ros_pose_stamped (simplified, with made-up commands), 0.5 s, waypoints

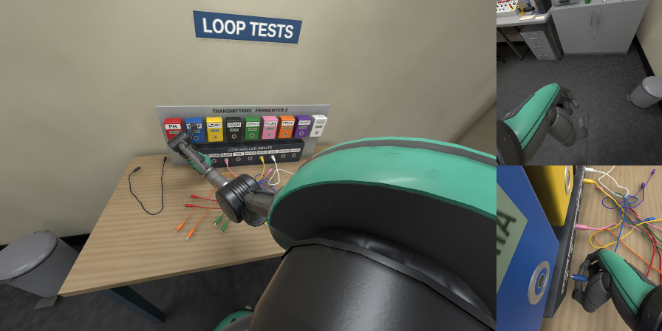R 618 -419 35, 55 -12 -83, -73 -55 -40, 1, tips 17 35 106, 19 57 108, 6 45 62, -10 43 56, -22 42 51. L 422 420 175, 37 -26 -89, -25 -95 18, 9, tips 17 -30 107, 18 -65 107, 7 -43 74, -10 -40 66, -21 -39 59. Base. Head -52 37. Camera 88 -68 558, 45 -63 -64, -78 -62 6
right_pose: {position: {x: 0.6179, y: -0.4192, z: 0.0351}, orientation: {x: -0.834, y: 0.467, z: -0.282, w: 0.084}}
right_gripper: {position: 0.0012}
right_thumb: {thumb_x: 0.0174, thumb_y: 0.0349, thumb_z: 0.1060}
right_index: {index_x: 0.0191, index_y: 0.0567, index_z: 0.1080}
right_middle: {middle_x: 0.0064, middle_y: 0.0454, middle_z: 0.0620}
right_ring: {ring_x: -0.0101, ring_y: 0.0435, ring_z: 0.0556}
right_little: {little_x: -0.0221, little_y: 0.0422, little_z: 0.0507}
left_pose: {position: {x: 0.4217, y: 0.4197, z: 0.1748}, orientation: {x: 0.966, y: -0.106, z: 0.204, w: 0.114}}
left_gripper: {position: 0.0094}
left_thumb: {thumb_x: 0.0173, thumb_y: -0.0296, thumb_z: 0.1067}
left_index: {index_x: 0.0175, index_y: -0.0648, index_z: 0.1075}
left_middle: {middle_x: 0.0066, middle_y: -0.0431, middle_z: 0.0736}
left_ring: {ring_x: -0.0096, ring_y: -0.0405, ring_z: 0.0657}
left_little: {little_x: -0.0212, little_y: -0.0386, little_z: 0.0593}
base: {forward: 0.0000, left: 0.0000, turn_left: 0.000}
head: {pan: -0.900, tilt: 0.644}

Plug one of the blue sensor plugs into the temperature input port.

right_pose: {position: {x: 0.6260, y: -0.4259, z: 0.0350}, orientation: {x: -0.834, y: 0.467, z: -0.282, w: 0.083}}
right_gripper: {position: 0.0000}
right_thumb: {thumb_x: 0.0185, thumb_y: 0.0451, thumb_z: 0.1013}
right_index: {index_x: 0.0206, index_y: 0.0469, index_z: 0.1025}
right_middle: {middle_x: 0.0064, middle_y: 0.0454, middle_z: 0.0630}
right_ring: {ring_x: -0.0104, ring_y: 0.0429, ring_z: 0.0558}
right_little: {little_x: -0.0214, little_y: 0.0414, little_z: 0.0513}
left_pose: {position: {x: 0.4217, y: 0.4198, z: 0.1747}, orientation: {x: 0.966, y: -0.106, z: 0.204, w: 0.114}}
left_gripper: {position: 0.0097}
left_thumb: {thumb_x: 0.0172, thumb_y: -0.0295, thumb_z: 0.1067}
left_index: {index_x: 0.0175, index_y: -0.0647, index_z: 0.1077}
left_middle: {middle_x: 0.0066, middle_y: -0.0438, middle_z: 0.0729}
left_ring: {ring_x: -0.0096, ring_y: -0.0405, ring_z: 0.0656}
left_little: {little_x: -0.0206, little_y: -0.0388, little_z: 0.0585}
base: {forward: 0.0000, left: 0.0001, turn_left: 0.000}
head: {pan: -0.899, tilt: 0.644}
